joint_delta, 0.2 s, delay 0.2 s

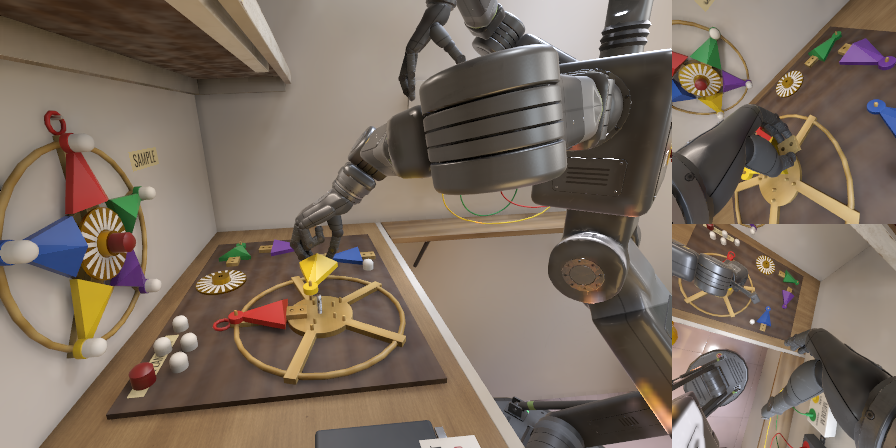R joints 125 -10 -70 76 -72 104 -119, 270 155 1272, -33 -24 -91, 78 48 -40, 96, tips 15 -12 123, 21 106 124, 4 106 125, -13 107 122, -28 104 102. L joints 89 97 -100 134 43 -75 86, 334 449 954, 1 0 -100, -75 -66 -1, 21, tips 16 -30 124, 24 -66 125, 7 -66 125, -10 -43 56, -22 -42 51. Torso joints 322. Base. Camera -117 823 1211, 69 -65 -31, -69 -72 -4

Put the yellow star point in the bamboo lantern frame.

L499494499521507372663485t501485496i499507498m500508497r500501501l500500500 B500500500
